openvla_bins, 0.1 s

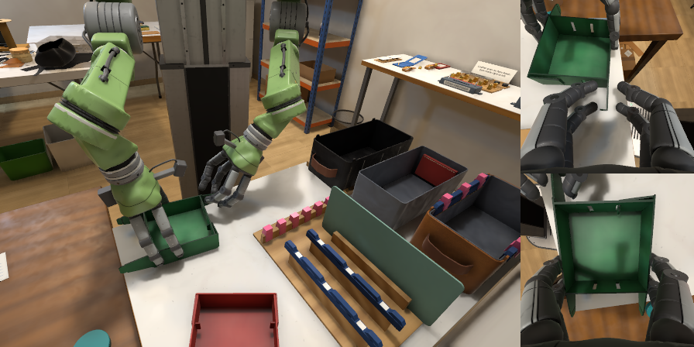R -192 109 537, 14 73 66, 41 57 -72, 116, tips 18 -68 148, 18 64 149, -18 64 149, -18 -68 147. L -107 46 622, -62 75 23, -44 -58 69, 27, tips 18 22 147, 18 -22 147, -18 -22 147, -18 22 147. Base. Camera 455, 5 -79 -60

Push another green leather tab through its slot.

128 128 128 128 128 128 205 128 128 128 128 128 128 128 128 128 128 128 128 128 128 128 128 128 128 55 128 128 128 128 128 128 128 128 128 128 128 128 128 128 128
